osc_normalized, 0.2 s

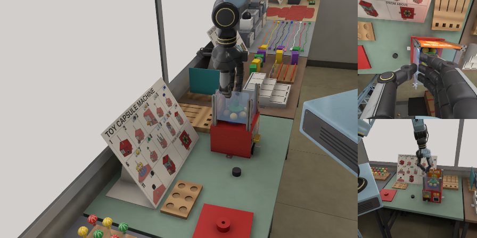R 576 213 270, 8 -9 -99, 75 -65 11, 0, tips 0 -11 175, 30 9 177, 0 9 178, -30 9 178. Camera -342 672 785, 82 -24 -52, -32 -94 -7

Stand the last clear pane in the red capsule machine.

[-0.002, -0.003, -0.081, 0.002, -0.007, -0.001, 1.00, 0.000, 0.000, 0.000, 0.000, 0.000, 0.000, 0.000, 0.000, 0.000, 0.000, 0.000, 0.000]
